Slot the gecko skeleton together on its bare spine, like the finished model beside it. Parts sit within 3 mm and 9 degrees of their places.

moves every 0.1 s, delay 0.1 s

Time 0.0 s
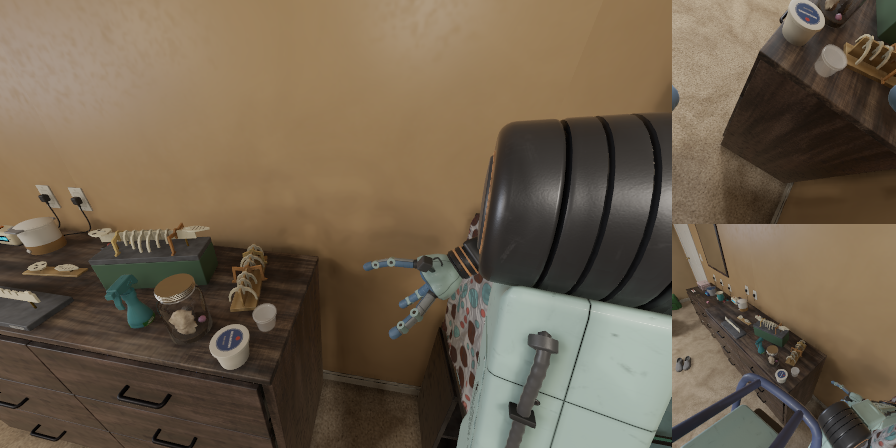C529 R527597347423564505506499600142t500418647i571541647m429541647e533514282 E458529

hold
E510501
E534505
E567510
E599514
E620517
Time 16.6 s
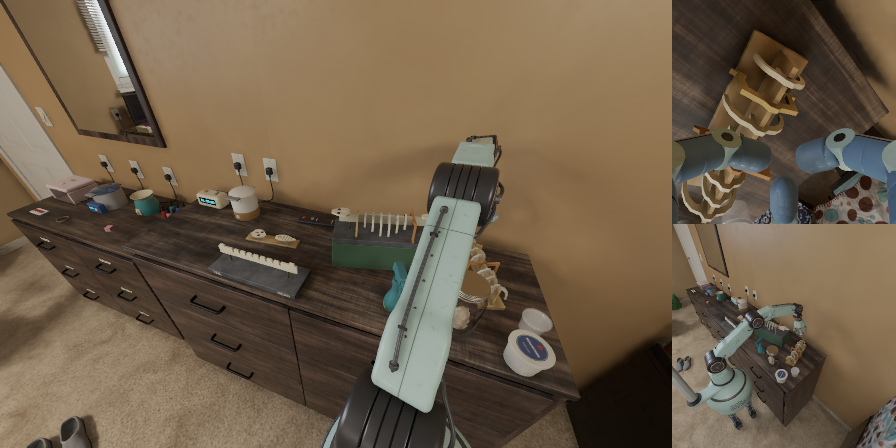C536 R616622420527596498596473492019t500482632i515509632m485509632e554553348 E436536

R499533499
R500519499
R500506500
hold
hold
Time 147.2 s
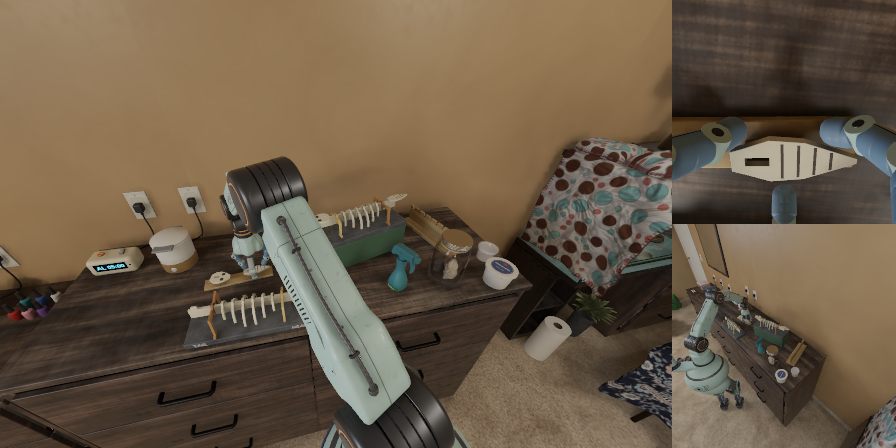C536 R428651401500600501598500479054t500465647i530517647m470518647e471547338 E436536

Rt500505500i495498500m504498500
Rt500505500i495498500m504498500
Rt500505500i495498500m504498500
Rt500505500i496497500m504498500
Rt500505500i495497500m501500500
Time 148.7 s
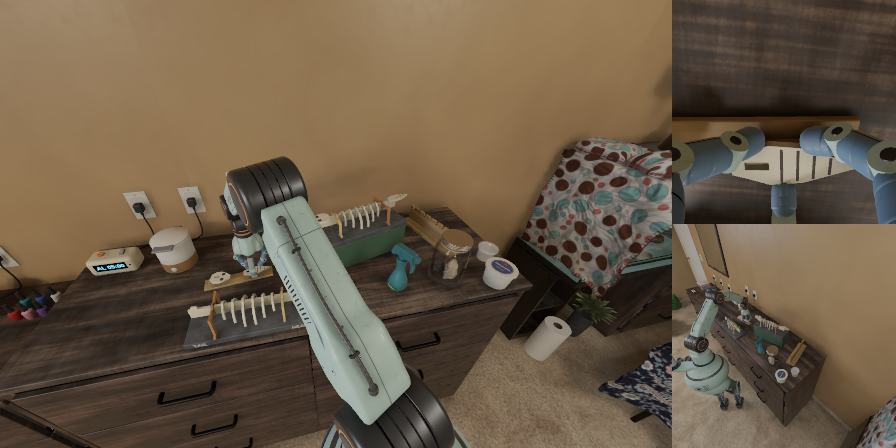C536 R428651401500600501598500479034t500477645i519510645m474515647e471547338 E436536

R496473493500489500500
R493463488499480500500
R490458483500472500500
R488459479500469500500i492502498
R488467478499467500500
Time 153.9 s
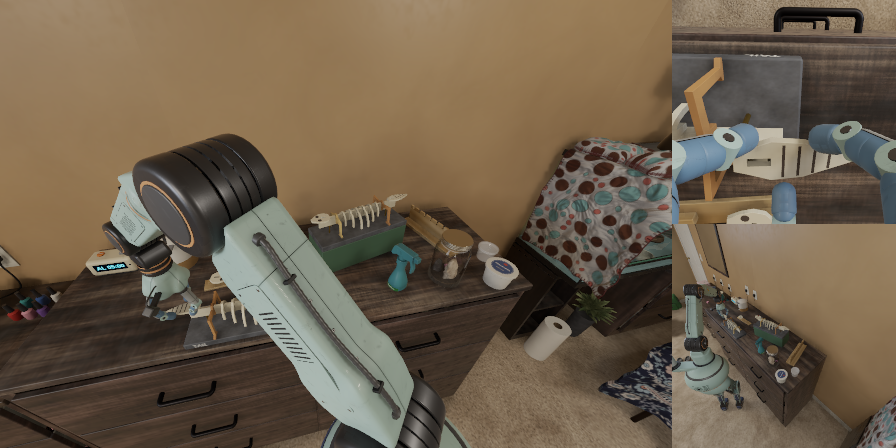C536 R400633348499600502404499529043t500472645i523514646m471517646e466529308 E436536

R501496501
R502498502500501500500i497497501m508495501
R503500502499501500500t500504500m504498500
R503500502t500504500i497498500m504497500
R503499502t500504501i495497500m505497500
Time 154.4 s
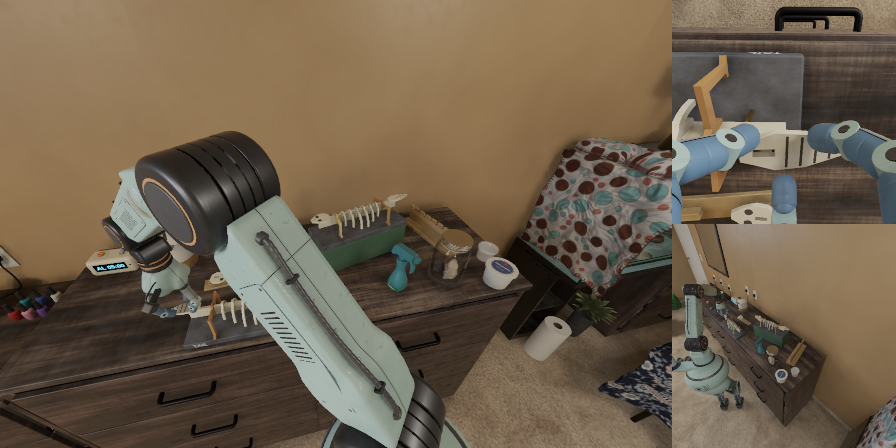C536 R401631349499600502405499530036t500474646i522513647m478513647e467529308 E436536

R503499502500501500500t500504500i495497500
R503499502499501500500t500505500i496497500m505497500
R503499502t500505500i495497500m505497500
R503499503t500505500i495497500m505497500
R503500502500501499500t500505500
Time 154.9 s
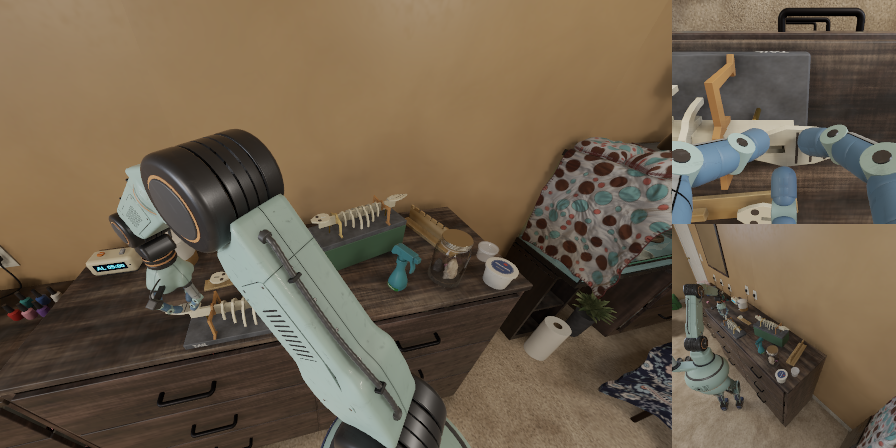C536 R403630350499600500405499531022t500481647i516509647m484509647e468528308 E436536

R501500501t500503499i496498498m505497498
Rt500501500i499500500m501499500
R500503500t500501500i499500500
R501506500
R500506500
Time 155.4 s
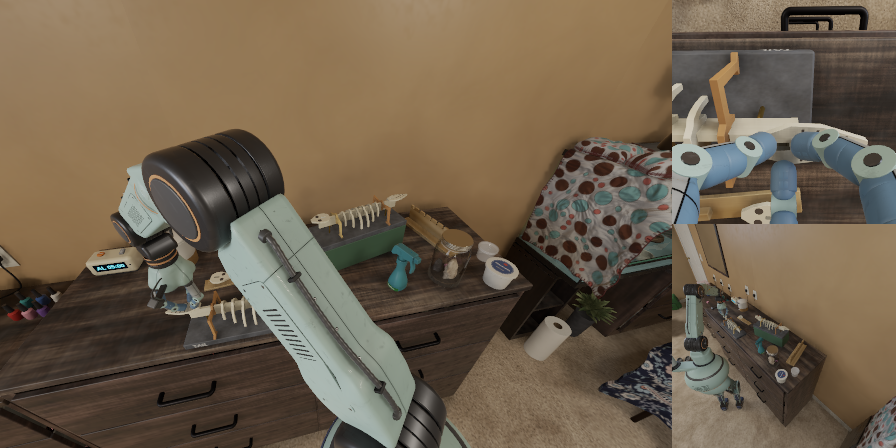C536 R403631350500600500405500532012t500485646i512507646m488507647e468529308 E436536

R500507500m500501500
R500508500
R500508500
R500506500
hold
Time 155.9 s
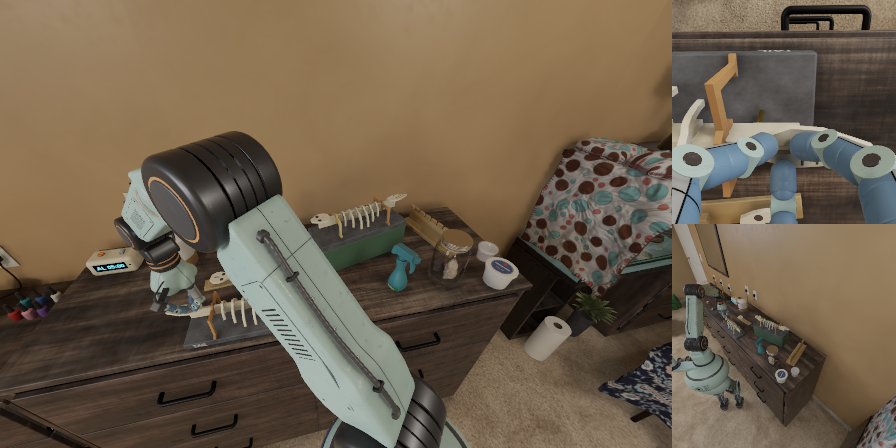C536 R403633350500600501405500532011t500486646i512507646m488506646e467529309 E436536

R500501500i501500501
R500498500t500499501
R499497500
hold
R500499500
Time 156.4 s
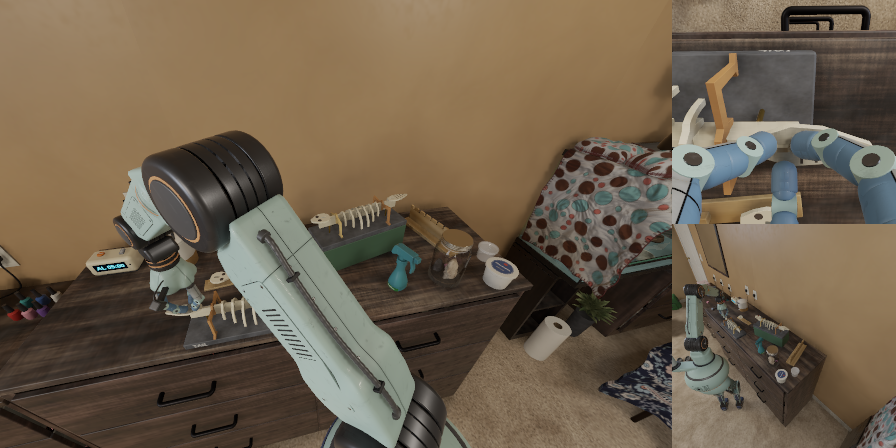C536 R403632350500600500405500532013t500485647i513507647m488507647e467529309 E436536

hold
R500498501i499500500
R500489503
R500480508
R499482524500502500500
R498489541500504500500t500495500i505503500m495502500
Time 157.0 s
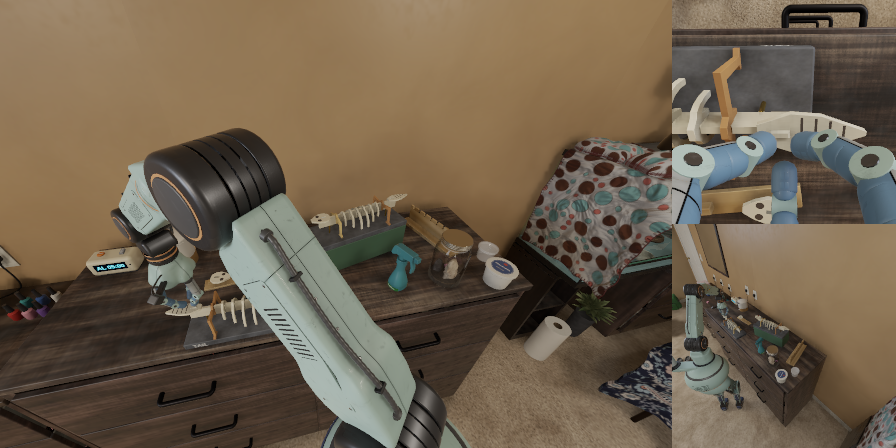C536 R404628352500600500405500532012t500485647i512507647m488507647e468528309 E436536

R497497550500504500500t500483500i515509500m485508500
R497502551500505500500t500475500i523513500m477513500
R497509549500505500500t500480499
R498515547500505501500
R498526541501504501500
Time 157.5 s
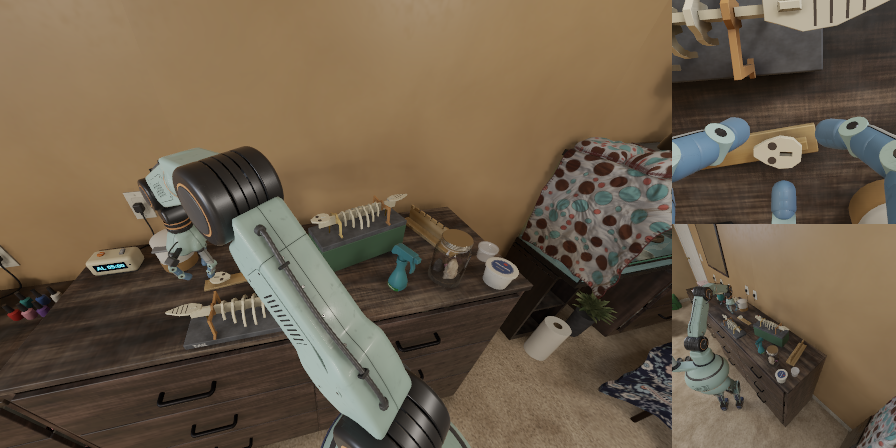C536 R402626377500600500408501539057t500463647i531518647m469518647e464539322 E436536

R499534532
R499535518
R499529507
R500516501
R500506500500500500500
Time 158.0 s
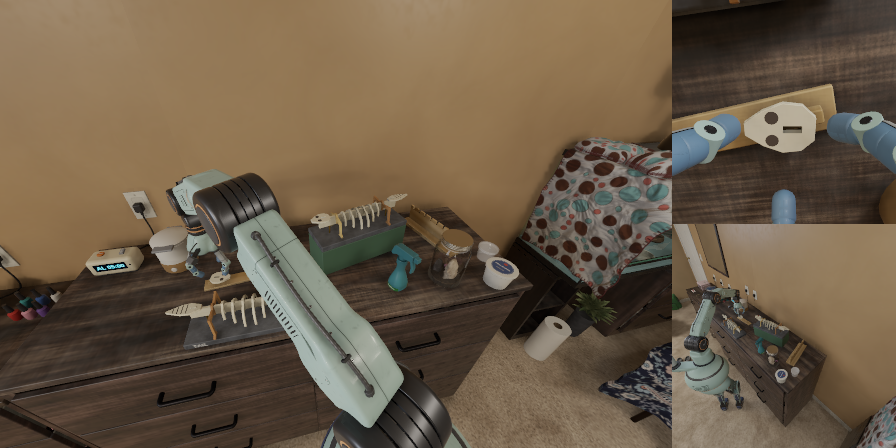C536 R402642391500600500410500543066t500459646i535520647m464520647e459552333 E436536

hold
hold
R500508499
R499516498
R499518499
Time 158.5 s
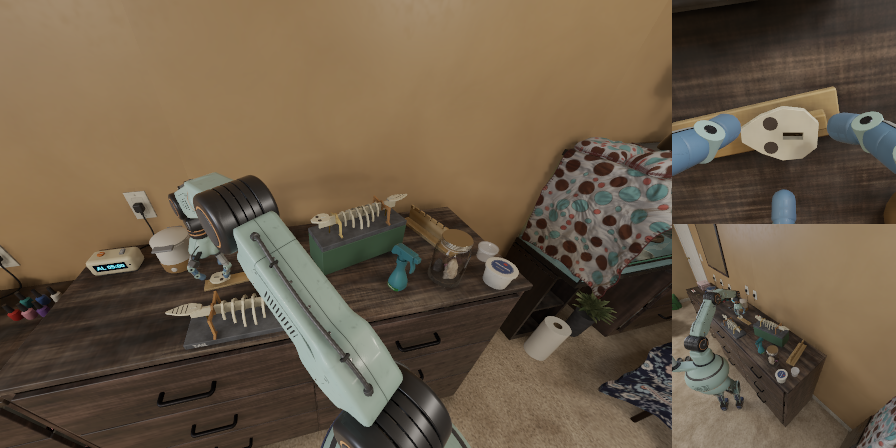C536 R402645391500600500410500543066t500459646i535520647m464521647e459553333 E436536

R500515499
R500509500
hold
R500500500
Rt500505501i495497500m505497500
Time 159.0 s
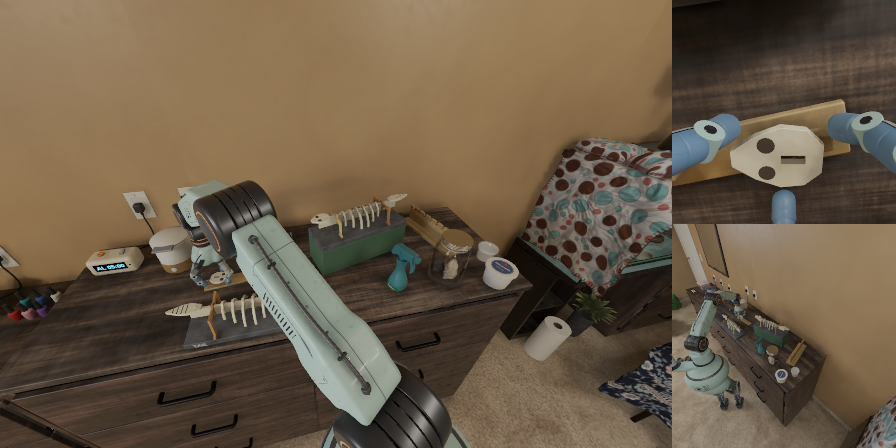C536 R401651391500600500410500543066t500459646i536520647m464521647e458556334 E436536

Rt500505500
Rt500505500i495497500
Rt500506500i501501500m505497500
Rm505497500
Rt500505500m505497500
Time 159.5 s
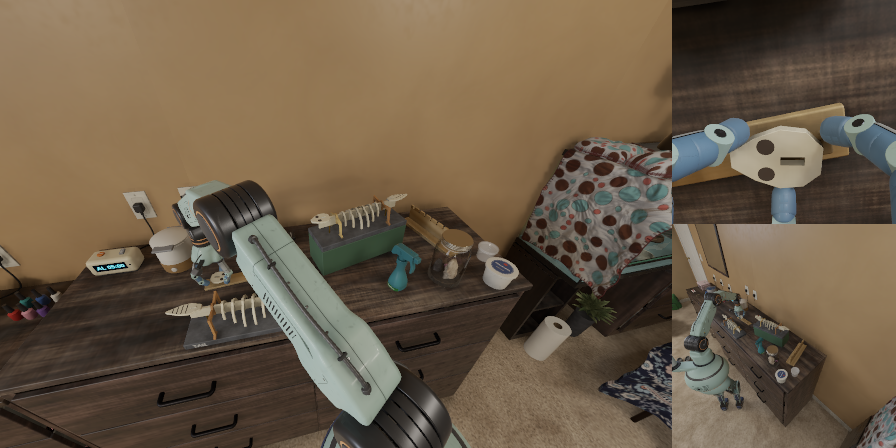C536 R401651391500600500409500543054t500467647i532518647m470517647e458555334 E436536

Rt500506500m505497500
Rt500506500m505497500
Rt500501499i496498499m502499499
Rt500503498i490495497m506497497
Rt500506497i486492496m511494495
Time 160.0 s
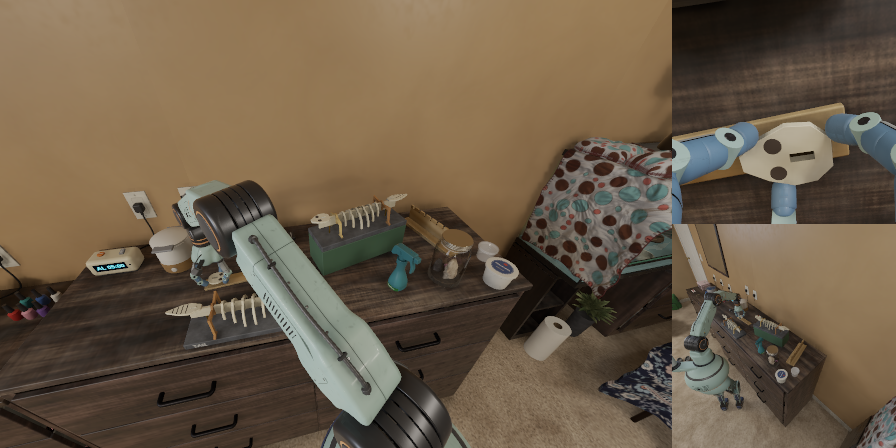C536 R401651391500600500410500543049t500471647i534519647m474515647e458555334 E436536

Rt500508497i487493496m513494495
hold
hold
R501491499
R503481499m513495496
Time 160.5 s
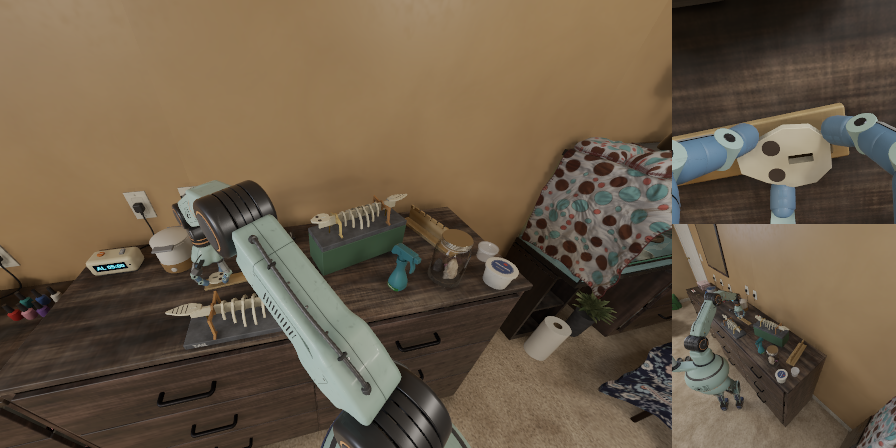C536 R401651391500600500410500543046t500472646i532518646m474514646e458555334 E436536

R509469497
R516462494500499500500
R524458491
R532460489500499499500i487496497
R540469486500498499500
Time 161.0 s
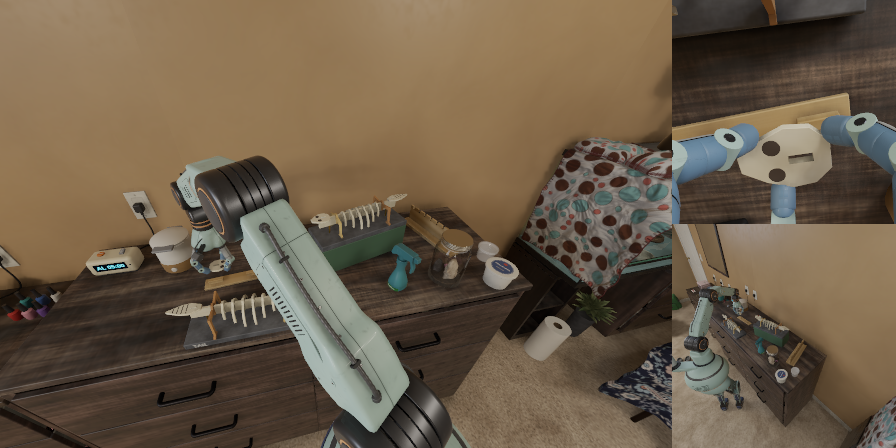C536 R410632388499600500409499542046t500472646i532518646m474514646e465543329 E436536

R546478483500497500500
R549488481499497500500
R550494481499498499500
R551498481500498499500
R551499481500497499500
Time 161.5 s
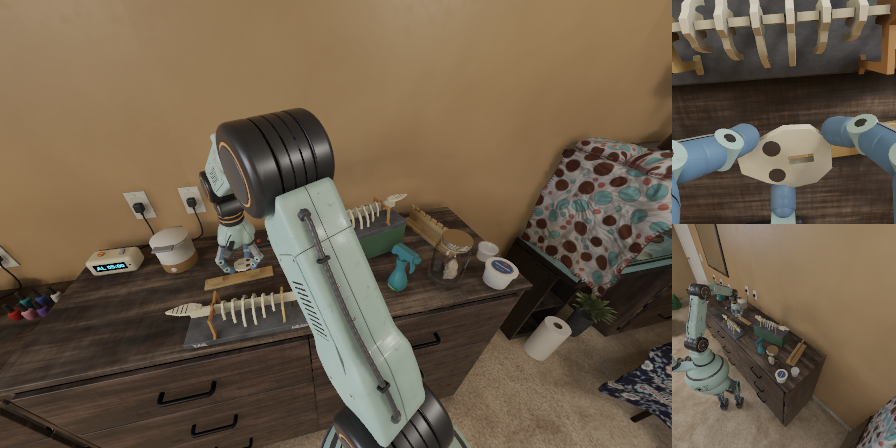C536 R435624378499600501407499538046t500473646i532518646m474514646e481525317 E436536

R551499481499497499500t500506498m513496495
R551500481499498499500
R551502481500497499500
R548505482500497499500
R537511486
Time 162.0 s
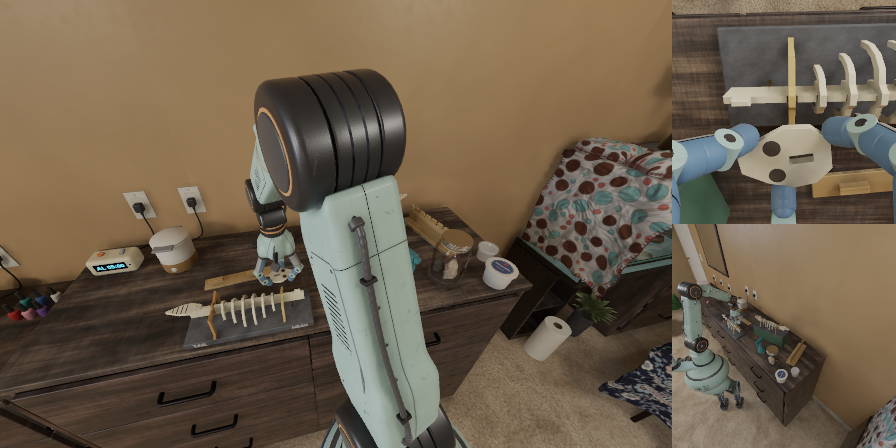C536 R463624368500600501405499532047t500473646i532518646m474515646e496515304 E436536

R524516491
R511512496
hold
hold
hold
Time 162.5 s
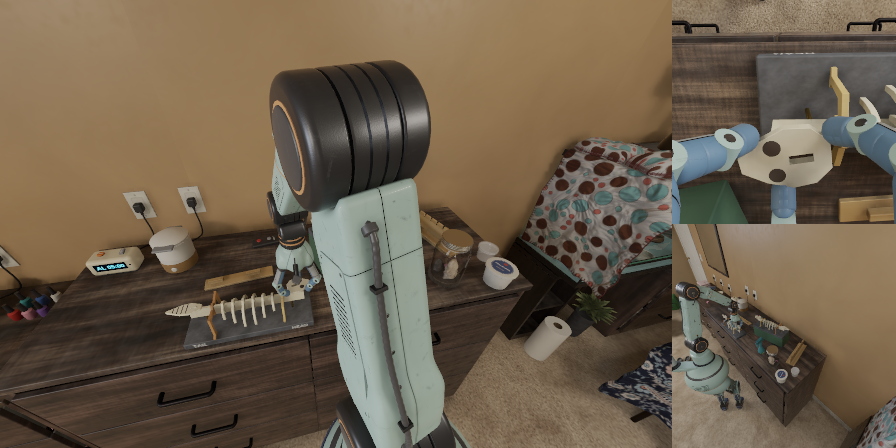C536 R472629364500600500405500532047t500473646i532518646m474515646e499513302 E436536

R501504501500504500500
R503507502500508500500
R503508503499509501500
R503507502499509501500
R502504501500506500500
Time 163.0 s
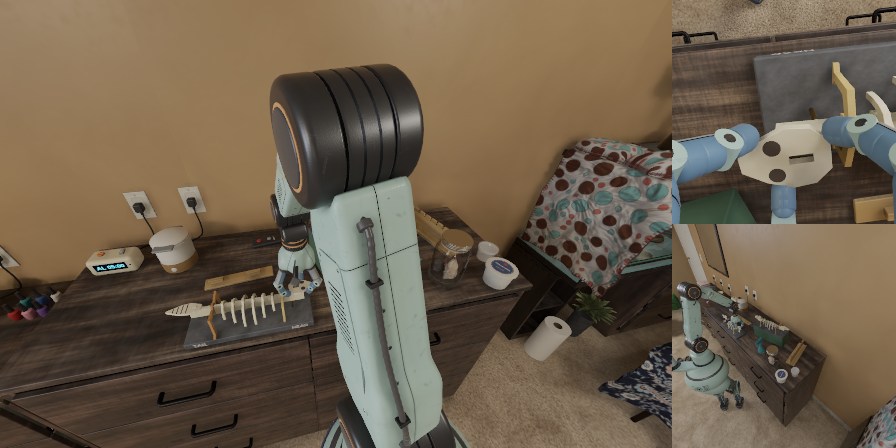C536 R473632365499600499409500542047t500473646i532518646m474515646e499514304 E436536

hold
Ri486495497m514497496
hold
R500500501
R500502501
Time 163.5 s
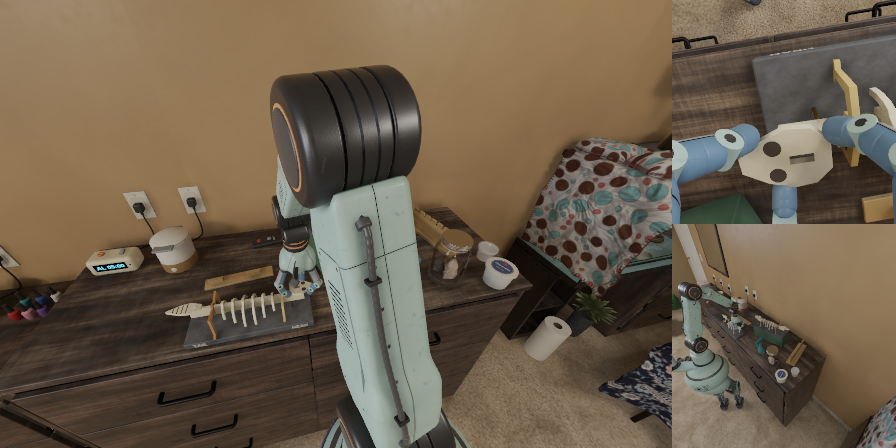C536 R473633365500600500411500545047t500473645i532519647m474515646e499514304 E436536

R500504501
R499505500
R500504500
R500502500t500505499i486496496m514495495
hold
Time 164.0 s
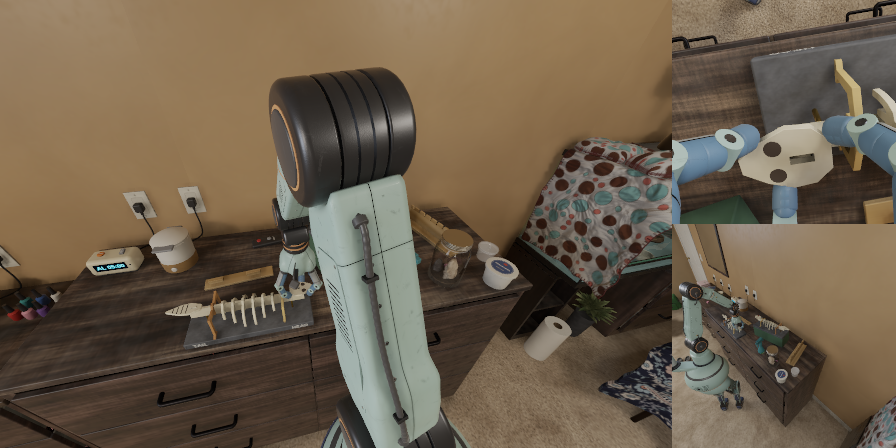C536 R473635365500600500411500545047t500473645i532519647m475515646e498515306 E436536

hold
R500502500
hold
R500502501
Rt500504499i489497498m510497497
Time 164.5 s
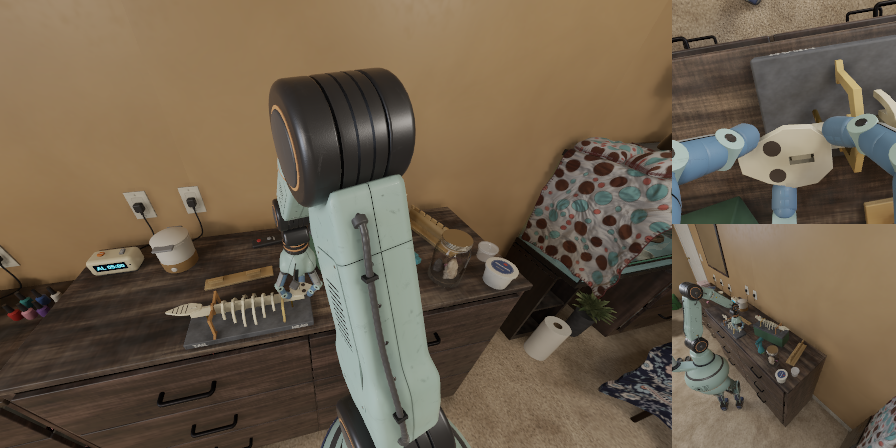C536 R473635365500600500411500545047t500473646i532519646m475515646e498515306 E436536

Rt500501499i496499499m503499499
R500500500t500499500i501501500m499501500
R500499500t500497500i502502500m497502500
R499498500t500495500i504502500m496503500
R499496500t500489500i507504500m492504500
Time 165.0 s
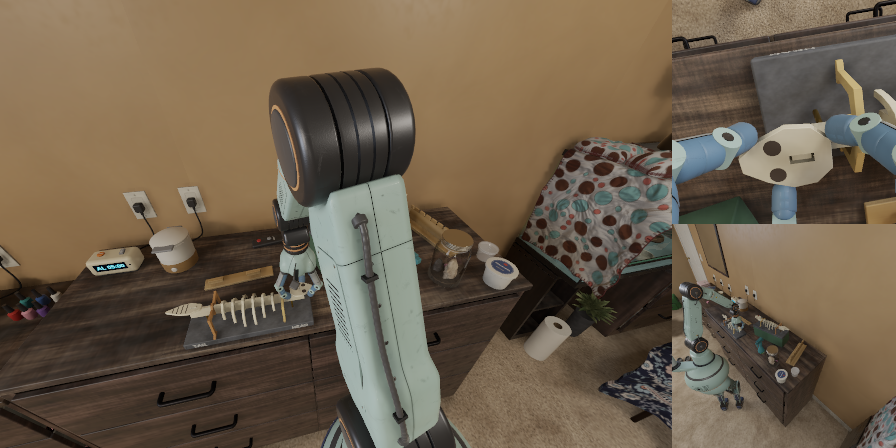C536 R473635365500600500411500545052t500470646i534520646m472516646e498515306 E436536

R500493500i504503500m494503500
R501492500i499500500
R500493500t500504500i494497500m504498500
R499496500500498500500t500504500i491494500m504498500
R498499500500497500500t500509500i492495500m509495500
